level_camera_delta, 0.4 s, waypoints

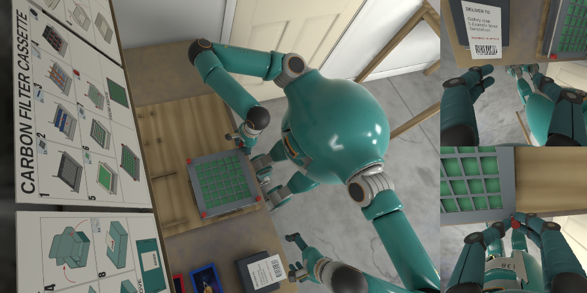R 184 895 413, -2 100 8, -30 -8 95, 4, tips 0 -11 144, 12 9 146, -12 12 146. L 312 818 31, -14 94 30, -27 -33 90, 67, tips 0 43 145, 12 -41 147, -12 -41 146. Base. Camera 1004, 10 91 41, 99 -11 0

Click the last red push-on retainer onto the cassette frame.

R501503498500500500496t500527484i500479489m500476488 L500500500500500500499t500500500i500500500m500500500 B500500500
